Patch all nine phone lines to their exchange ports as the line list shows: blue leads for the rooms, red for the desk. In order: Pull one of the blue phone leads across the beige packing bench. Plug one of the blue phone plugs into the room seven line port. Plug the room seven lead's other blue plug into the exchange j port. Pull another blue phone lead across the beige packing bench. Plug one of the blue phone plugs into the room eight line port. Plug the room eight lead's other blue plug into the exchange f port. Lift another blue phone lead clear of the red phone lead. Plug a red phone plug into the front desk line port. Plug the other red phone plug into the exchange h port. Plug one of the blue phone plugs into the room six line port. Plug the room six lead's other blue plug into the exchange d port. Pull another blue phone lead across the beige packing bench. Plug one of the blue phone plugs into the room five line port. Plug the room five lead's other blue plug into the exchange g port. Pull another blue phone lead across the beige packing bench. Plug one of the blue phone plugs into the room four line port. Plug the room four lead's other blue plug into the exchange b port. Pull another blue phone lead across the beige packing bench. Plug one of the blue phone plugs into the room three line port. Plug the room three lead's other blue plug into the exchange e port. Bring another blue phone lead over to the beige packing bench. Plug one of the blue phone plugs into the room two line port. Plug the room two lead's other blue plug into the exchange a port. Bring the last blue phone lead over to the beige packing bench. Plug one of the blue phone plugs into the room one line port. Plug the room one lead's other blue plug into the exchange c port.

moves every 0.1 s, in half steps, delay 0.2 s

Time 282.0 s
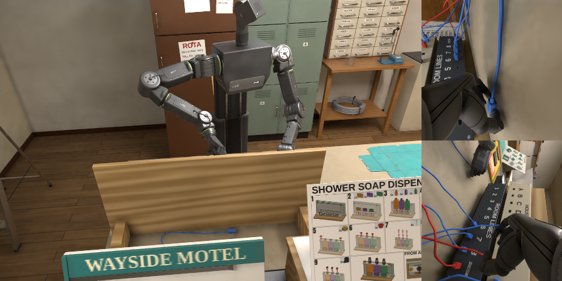C533 R496707527473568432593500463016t514520591i514559592m506537562r492534556l482533550e425637583 L572753525531568434590500543010t514477590i514444592m506463562r492466555l482467550e607702629

Li501505500
Lt500498500i500505500
Lt500497500i500504500
Lt500501500i500501500
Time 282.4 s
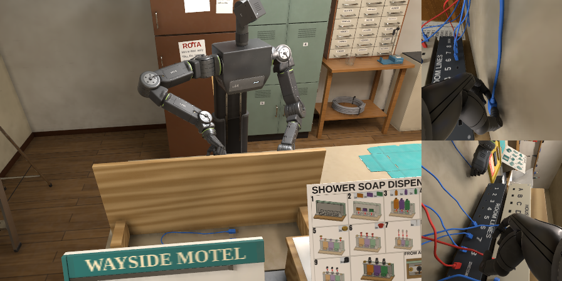C533 R496707527473568432593500463016t514520591i514559592m506537562r492534556l482533550e425637583 L572753525531568434590500543006t514475591i515449592m506463562r492466555l482467550e607702629

Lt501493496i502508495m500500499r500500499l500500499
Lt502484491i503515489m500500497r500500497l501500498
Lt503479487i504520485
Lt502482490i503517488m500500497l501499498
Lt503480488i503519486m500500497r500500498l501500498
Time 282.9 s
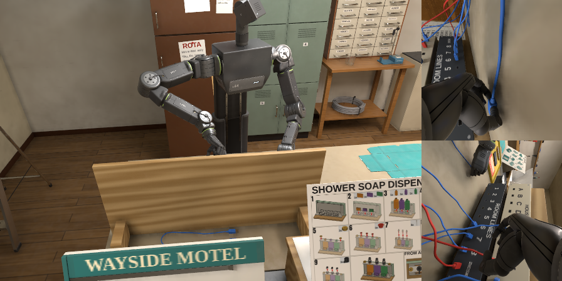C533 R496707527473568432593500463016t514520591i514559592m506537562r492534556l482533550e425637583 L572753525531568434590500543004t514474590i516450591m506463560r492466553l482467549e607702629

Lr500500498
Lt503481489i504519487m500500497r500500498l500500498
Lt502482490i503518488r500500498l500500498
hold
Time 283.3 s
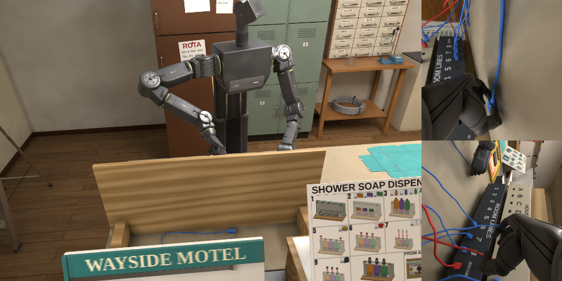C533 R496707527473568432593500463016t514520591i514559592m506537562r492534556l482533550e425637583 L572753525531568434590500543004t515473590i516450592m506463557r492466551l483467546e607702629

L500498502t502485491i503516489m500500498r499500498l500499498
L500488502t502486492i503515490m500500498
L500472502r500499498
L494442499498502502500t501488494i502513492m500499498l500499499
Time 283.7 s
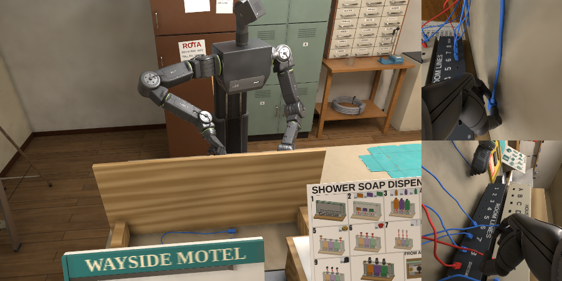C533 R496707527473568432593500463016t514520591i514559592m506537562r492534556l482533550e425637583 L572753525531568434590500543004t515473590i516450592m506463555r492466549l482467544e607702629

L482414498498506502500t501493496i502508495r500499499
L457390492500514500500t500495497i501506496
L433378489500522500500t500493497i501508496r499499499
L415374485500528500500t501490495i502510494
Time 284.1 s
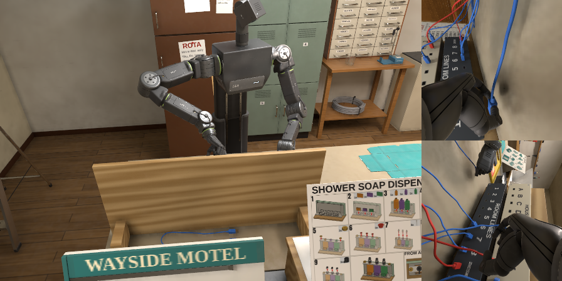C533 R496707527473568432593500463016t514520591i514559592m506537562r492534556l482533550e425637583 L570743524530568433591501541005t515474590i516450592m506462553r492465547l482465543e610700628

L407372484500532500500t501487493i503513492
L403372484500532500500t502483491i503516489e483452427
R502498502 L404374482500532500500t502481490i503518487e473446424
L411388471500530502500t502480488i504519486e464440421
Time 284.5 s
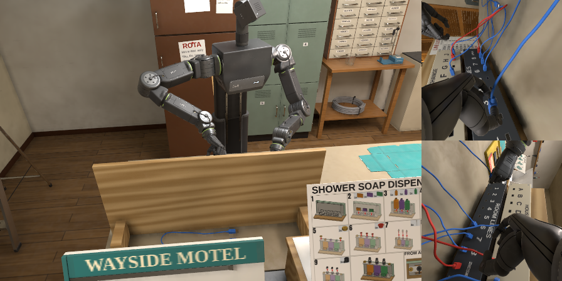C533 R496707527473568432593500463016t514520591i514559592m506537562r492534556l482533550e425637583 L556721521519568429597500526005t515474590i516451591m506462552r491464547l482465543e610694617

L423410456500528502500t503478487i505521485e457436422
L449454443500520502500
L475490440
L494512451
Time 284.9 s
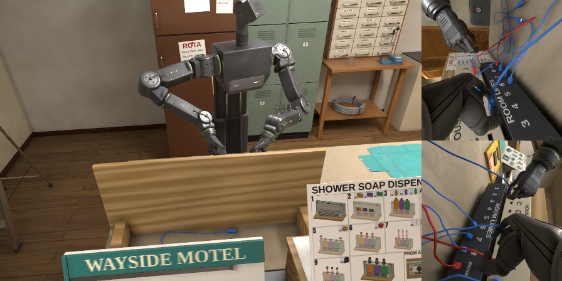C533 R496707527473568432593500463016t514520591i514559592m506537562r492534556l482533550e425636583 L540704515506568427600500509005t514474590i515451592m506462552r491464547l482465543e603684605

L502514466e483474478
L504508482
hold
Lt502482490i504517488
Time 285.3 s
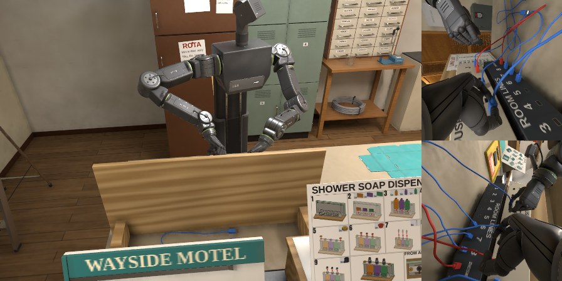C533 R496707526473568432593500463016t514520591i514559592m506537562r492534556l482533550e425636583 L538705506504568427600500506005t515474591i515451592m506462552r491464547l482465543e599679600

L502498502500500500500t501486493i503513492m500499499r500499499l500499499
Lt501489495i502511494
hold
L500498500504502502500m500500501
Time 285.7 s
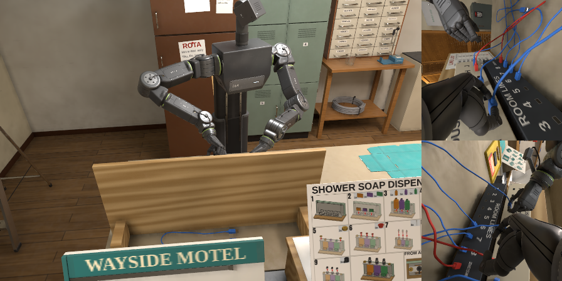C533 R496707527473568432593500463016t514520591i514559592m506537562r492534556l482533550e425636583 L539705505504568427600500506005t515474591i515451592m506462552r491464546l482465542e599678600

L500496498505504505500e500484488
L501496496505504505500
L503496494e504478486
L503498494e503480488
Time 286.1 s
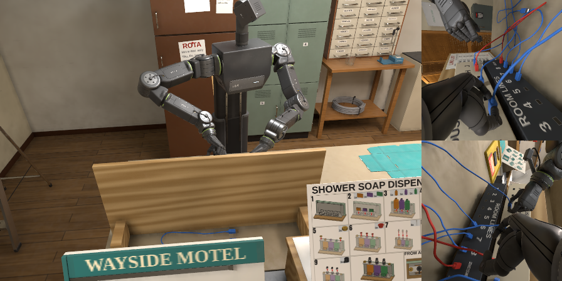C533 R496707527473568432593500463016t514520591i514559592m506537562r492534556l482533550e425637583 L538705505502570428600502504005t515474591i515451592m506462552r491464546l482464542e599677599

L503498494e503480488
L501498496e501482490
L502498496e499484490
L503496494e497484490
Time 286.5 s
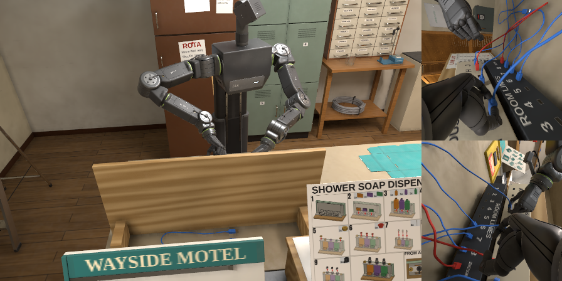C533 R496707527473568432593500463016t514520591i514559592m506537562r492534556l482533550e425637583 L538705503501570429600503504005t515474591i515451592m506462553r491464546l482464542e600674597

L503498492t501487494i503513492r500500501l500501501e495484491
L503498490t501485492i503515490e495482489
L503498490t501483491i504517489e495482491
Lt501480489i504518487e495488493
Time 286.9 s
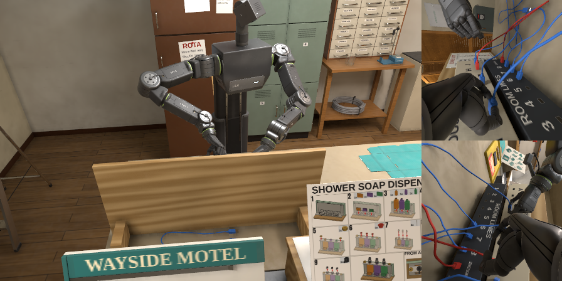C533 R496707527473568432593500463016t514520591i514559592m506537562r492534556l482533550e425637583 L538705502501570429600503504005t515474590i515451592m506462553r491464547l481465542e600671595

L502498496t501479487i504520485
Lt502478487i505521484
hold
Lt501478487
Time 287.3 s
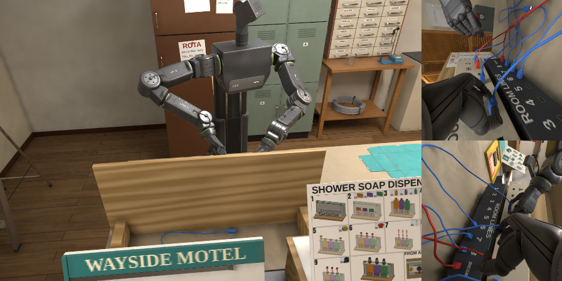C533 R496707527473568432593500463016t514520591i514559592m506537562r492534556l482533550e425636583 L538705502501570429600503504005t516474590i516451592m506462553r491464547l481465543e600670595

Lt500483491i503517489
L502498500t500494497i501506497
L502500502t500501500i500499500
L503500510t500502500
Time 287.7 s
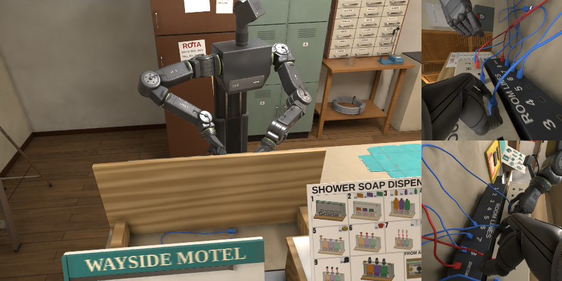C533 R496707527473568432593500463016t514520591i514559592m506537562r492534556l482533550e425636583 L538705502501570429600503504005t516474590i516451592m506462553r491464547l481465543e600670595

L501502520t500502500i500498500
L502502531t500503500i500498500
L501502536t500503500i500497500
L500500528t500501500i500498500
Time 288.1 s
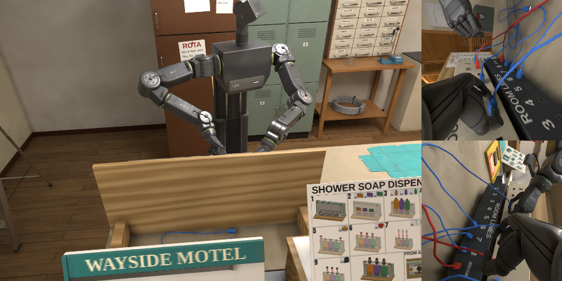C533 R496707526473568432593500463016t514520591i514559592m506537562r492534556l482533550e425636583 L539705503501570429600502504008t516476590i515449592m506462553r491464547l481465543e603671596

Lt499499500i499497500m500501504r500502502l500501503
Lt499498500m500500505r500501502
Lt499497500i500504499m500502509r500502508l501502507
Lt500495500i501506499
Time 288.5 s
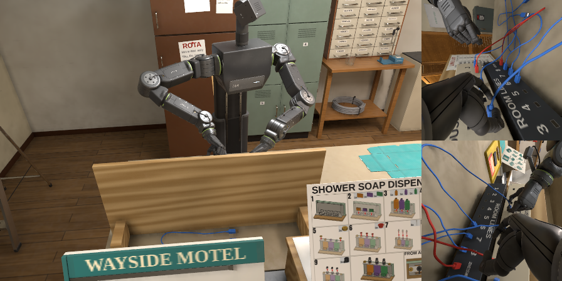C533 R496707527473568432593500463016t514520591i514559592m506537562r492534556l482533550e425636583 L539706507501570429600502504011t515477590i515446592m506462554r491465548l481466544e605673597

Lt500495500
Li500504500
hold
Lt500499500
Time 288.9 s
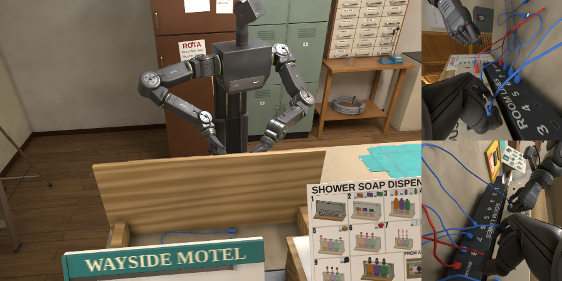C533 R496707527473568432593500463016t514520591i514559592m506537562r492534556l482533550e425636583 L538706507501570429600503504003t515472590i516451591m506464562r491466555l482468550e605673597

Lt500498500
Lt500501500
Lt500498498i501504498m500500499r500500499l500500499
L502498496t500498500i500499500m499499500r500500501l501500500
L503498490t500497499i500502499r501500500
L502498484t500499501i500498501r500500501
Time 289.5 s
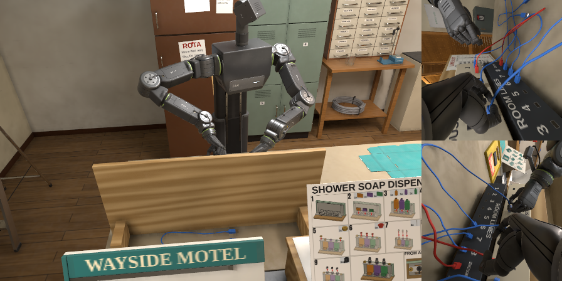C533 R496707527473568432593500463016t514520591i514559592m506537562r492534556l482533550e425636583 L538706507501570429600503504000t515470590i516454591m506464562r491466555l482468550e605672597

L502498482t500499500i500502500
L502498482t500497498i501504498m500500498r500500498l500500498
L504498480t499495498i501507497
Lt499494498i501507497m500500497
